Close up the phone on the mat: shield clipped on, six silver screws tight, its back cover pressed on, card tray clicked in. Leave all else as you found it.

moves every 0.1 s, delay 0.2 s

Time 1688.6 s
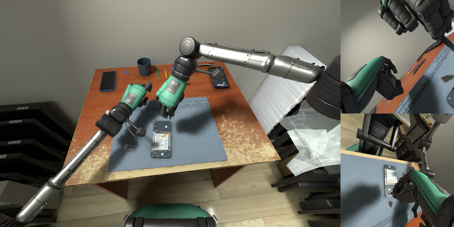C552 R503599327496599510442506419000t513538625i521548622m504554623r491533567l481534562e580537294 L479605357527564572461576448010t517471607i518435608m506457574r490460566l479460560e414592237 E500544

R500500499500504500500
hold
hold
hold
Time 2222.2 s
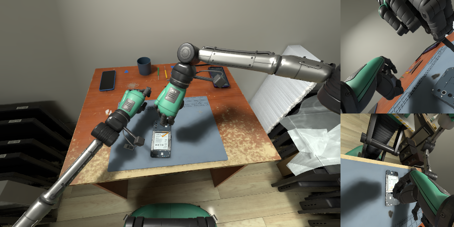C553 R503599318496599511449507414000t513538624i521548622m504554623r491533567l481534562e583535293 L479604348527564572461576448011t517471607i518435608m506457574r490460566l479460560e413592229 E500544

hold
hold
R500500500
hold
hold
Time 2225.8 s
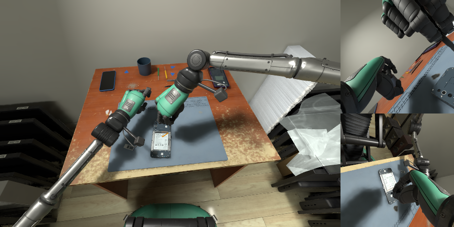C552 R503599318499599512430508429000t513538624i521548622m504554623r491533567l481534562e588534291 L479605348527564572461576448011t517471607i518435608m506457574r490460566l479460560e413592229 E500544

R502499503501457501500
R501500502500466500500e474499508
R501500501500482500500
R500500500500496499500
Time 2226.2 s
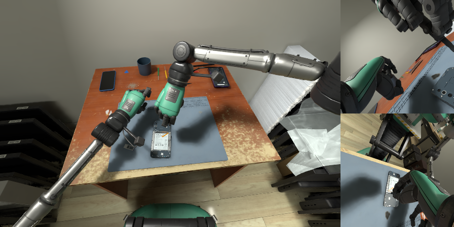C552 R503599319492599510474508404000t513538624i521548622m504554623r491533567l481534562e577535295 L479605348527564572461576448011t517471607i518435608m506457574r490460566l479460560e413592229 E500544

R500501499500504499500
R500501499500506500500
R500501499500505500500
hold
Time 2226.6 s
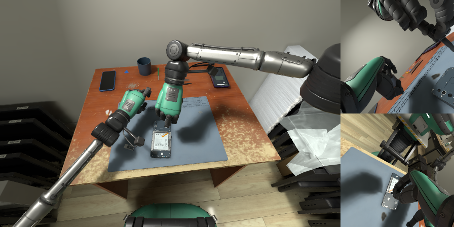C552 R503599319492599509481508402000t513538624i521548622m504554623r491533567l481534562e576534296 L479605348527564572461576448011t517471607i518435608m506457574r490460566l479460560e413592229 E500544

hold
hold
R500499500500502500500
R500499499500504500500
hold
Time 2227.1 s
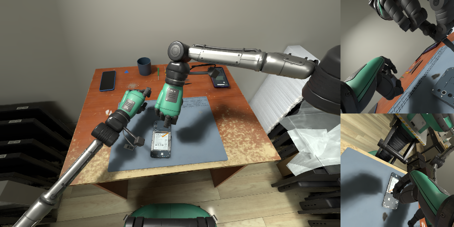C552 R503599319493599510478508403000t513538624i521548622m504554623r491533567l481534562e576534295 L479605348527564572461576448011t517471607i518435608m506457574r490460566l479460560e413592229 E500544

hold
R500500500
hold
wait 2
R500500500
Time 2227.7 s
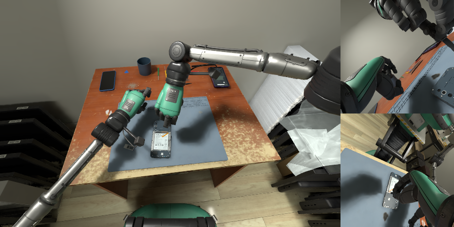C552 R504599319493599510475508404000t513538624i521548622m504554623r491533567l481534562e577534295 L479605348527564572461576448011t517471607i518435608m506457574r490460566l479460560e413592229 E500544

hold
R500501500
hold
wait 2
R500499500
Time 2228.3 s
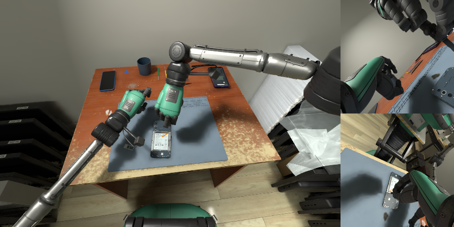C552 R503599319493599510475508404000t513538624i521548622m504554623r491533567l481534562e577535295 L479605348527564572461576448011t517471607i518435608m506457574r490460566l479460560e413592229 E500544

hold
R500498500500501500500
R500499499500502500500
R500499499500503500500
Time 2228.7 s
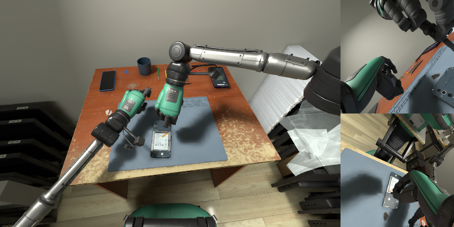C552 R504599319493599510474508404000t513538624i521548622m504554623r491533567l481534562e577535295 L479605348527564572461576448011t517471607i518435608m506457574r490460566l479460560e413592229 E500544

R500500499500504500500
R500500500
hold
hold
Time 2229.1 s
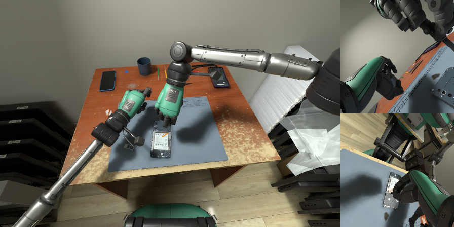C552 R503599318494599510470508405000t513538624i521548622m504554623r491533567l481534562e578535295 L479605348527564572461576448011t517471607i518435608m506457574r490460566l479460560e413592229 E500544

R500500500
R500501500
hold
hold
hold
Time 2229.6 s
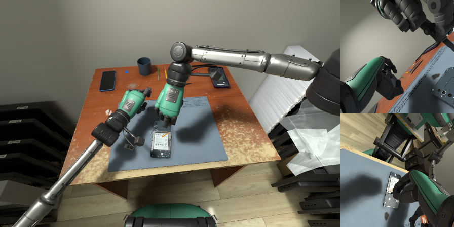C552 R503599319493599510470508405000t513538624i521548622m504554623r491533567l481534562e578535295 L479605348527564572461576448011t517471607i518435608m506457574r490460566l479460560e413592229 E500544

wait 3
R501501500500501500500
R500501499500504500500
R500501499500508500500
R499501499500511500500
R499501499500514500500e509497497
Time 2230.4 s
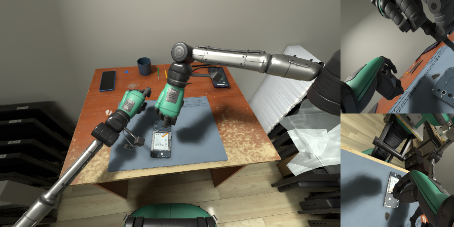C552 R503599318494599511465508407000t513538624i521548622m504554623r491533567l481534562e579535294 L479605348527564572461576448011t517471607i518435608m506457574r490460566l479460560e413592229 E500544

R499501499500515500500
R500500499499516500500
R500501499499516500500
R499501499500515500500
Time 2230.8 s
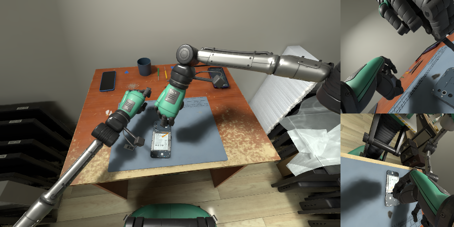C552 R503600318496599511447508415000t513538624i521548622m504554623r491533567l481534562e583534293 L479605348527564572461576448011t517471607i518435608m506457574r490460566l479460560e413592229 E500544

R499501500500513500500
R499500500500510500500
R500500500500506500500
hold
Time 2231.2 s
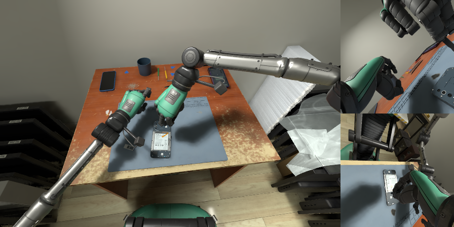C552 R503600318498599511433507426000t513538624i521548622m504554623r491533567l481534562e587535292 L479605348527564572461576448011t517471607i518435608m506457574r490460566l479460560e413592229 E500544

R500501500500501500500
hold
hold
hold
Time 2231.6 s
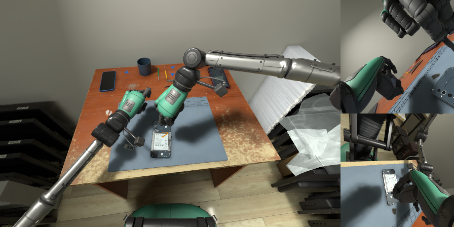C552 R503600318499599512431507428000t513538624i521548622m504554623r491533567l481534562e588534291 L479605348527564572461576448011t517471607i518435608m506457574r490460566l479460560e413592229 E500544

R500501500500504500500
R499501500500509500500
R499501499499514500500e508495497
R499500499499518500500
R499500499500520500500
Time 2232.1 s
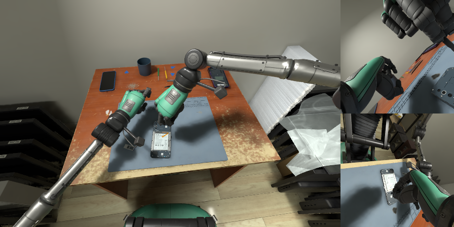C552 R503600318500599511422507438000t513538624i521548622m504554623r491533567l481534562e589534291 L479605348527564572461576448011t517471607i518435608m506457574r490460566l479460560e413592229 E500544

R499501499500520499500
R499501500500519500500
R498501500500519500500
R498501500500519500500
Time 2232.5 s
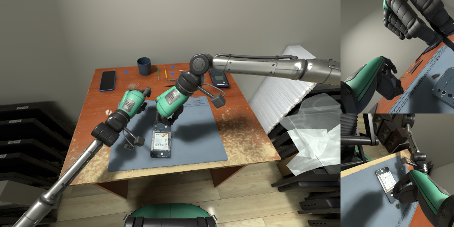C552 R502599317504599511408507462000t513538624i521548622m504554623r491533567l481534562e593531288 L479604348527564572461576448011t517471607i518435608m506457574r490460566l479460560e413592229 E500544

R498500499499519500500e506490497
R499500500499519500500
R499501500500519500500
R499501500500517500500
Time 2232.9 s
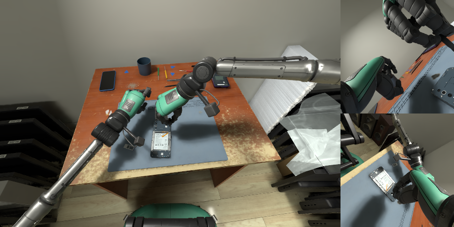C552 R502599317506599509402507484000t513538624i521548622m504554623r491533567l481534562e596528287 L479605348527564572461576448011t517471607i518435608m506457574r490460566l479460560e413592229 E500544

R499500500500513500500
R499501500500507499500
hold
R500501500500500500500
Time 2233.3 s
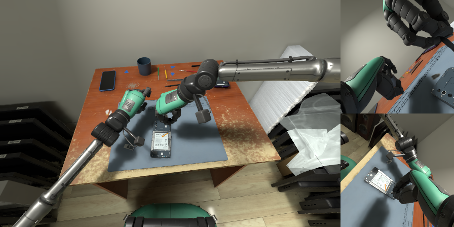C552 R501599317508599507400508503000t513538624i521548622m504554623r491533567l481534562e596526287 L479604348527564572461576448011t517471607i518435608m506457574r490460566l479460560e413592229 E500544

hold
hold
hold
R500500500500504500500
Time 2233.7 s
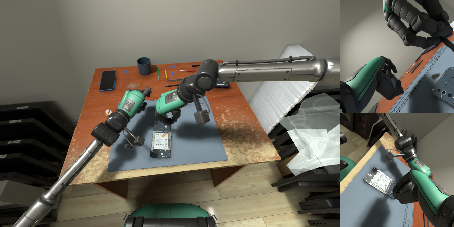C552 R501599317508599507400508503000t513538624i521548622m504554623r491533567l481534562e596526287 L479604348527564572461576448011t517471607i518435608m506457574r490460566l479460560e413592229 E500544

R499500501500509500500
R499501501500514500500
R499501500500517500500e497492501
R499500500500519500500
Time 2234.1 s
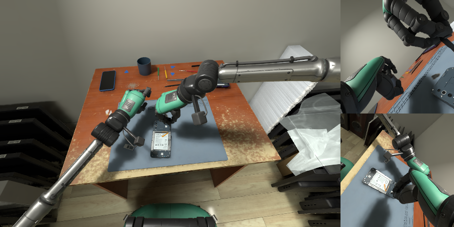C552 R501599317509599506402508517000t513538624i521548622m504554623r491533567l481534562e597525287 L479604348527564572461576448011t517471607i518435608m506457574r490460566l479460560e413592229 E500544

R498500501500520500500
R499501501499520499500
R499501500499519499500
R499501501500519500500
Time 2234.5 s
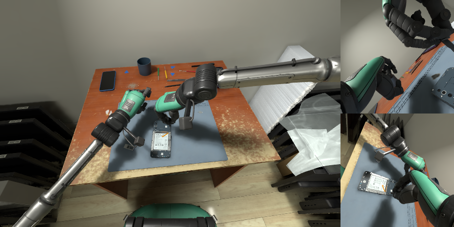C552 R501600318510599504409508540000t513538624i521548622m504554623r491533567l481534562e596523287 L479605348527564572461576448011t517471607i518435608m506457574r490460566l479460560e413592229 E500544

R499501501500520500500
R499500501500520500500
R499500501500519500500e493501504
R499501501500516500500
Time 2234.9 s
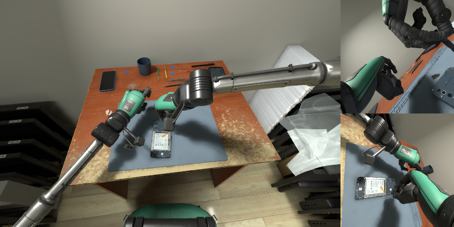C552 R500599318511599500425508565000t513538624i521548622m504554623r491533567l481534562e594525288 L479605348527564572461576448011t517471607i518435608m506457574r490460566l479460560e413592229 E500544

R500501501499513500500
R500501500499508500500
hold
hold
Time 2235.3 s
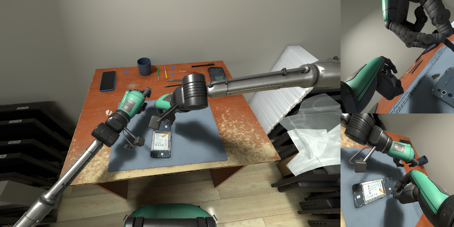C552 R500600318511599498435509576000t513538624i521548622m504554623r491533567l481534562e592525289 L479605348527564572461576448011t517471607i518435608m506457574r490460566l479460560e413592229 E500544

hold
R500501500500504499500
R501501500500509499500
R500501501500514500500
R500501501500517500500
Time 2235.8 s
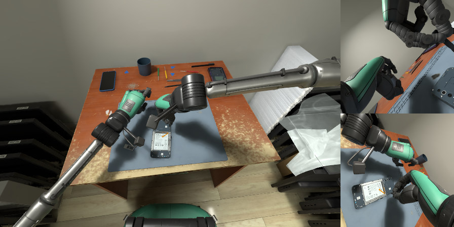C552 R500600318511599497440509580000t513538624i521548622m504554623r491533567l481534562e591526290 L479605348527564572461576448011t517471607i518435608m506457574r490460566l479460560e413592229 E500544

R500501501499519500500
R500501501499519500500e487501506
R500501502499520499500
R500501501500519499500
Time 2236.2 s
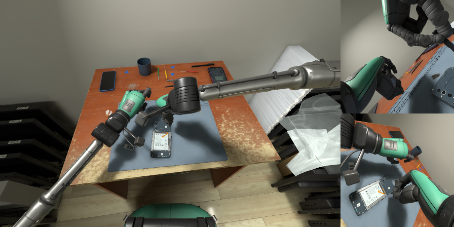C552 R500600319510599495459509591000t513538624i521548622m504554623r491533567l481534562e587527292 L479605348527564572461576448011t517471607i518435608m506457574r490460566l479460560e413592229 E500544

R500501501499519499500
R501501501499519500500
R501501501499520500500
R501501501500519499500
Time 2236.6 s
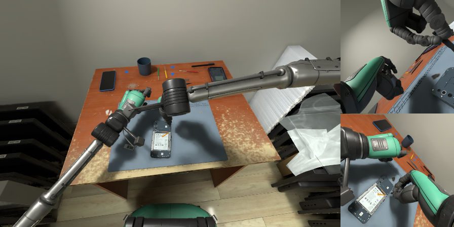C552 R500599319508599491488509599000t513538624i521548622m504554623r491533567l481534562e582528294 L479605348527564572461576448011t517471607i518435608m506457574r490460566l479460560e413592229 E500544

R500501501500516499500e487501504
R500501500499513500500
R501501500499508500500
hold
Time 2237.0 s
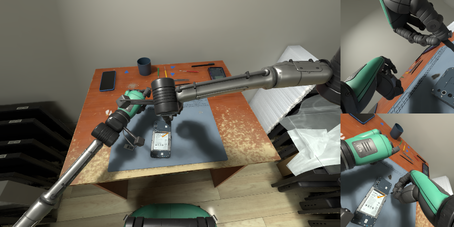C552 R500599320507599490508509599000t513538624i521548622m504554623r491533567l481534562e577529295 L479605348527564572461576448011t517471607i518435608m506457574r490460566l479460560e413592229 E500544

hold
hold
R500501500500504500500
R500501500499509500500
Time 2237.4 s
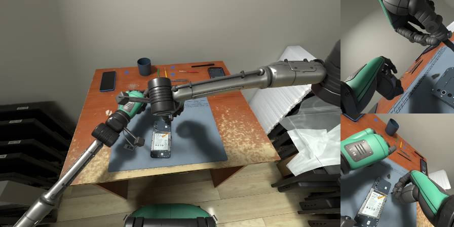C552 R500600320506599489514510599000t513538624i521548622m504554623r491533567l481534562e577530296 L479605348527564572461576448011t517471607i518435608m506457574r490460566l479460560e413592229 E500544

R500501500499514500500
R501501500499517499500
R501501500499519499500
R501501501499520499500e487504503
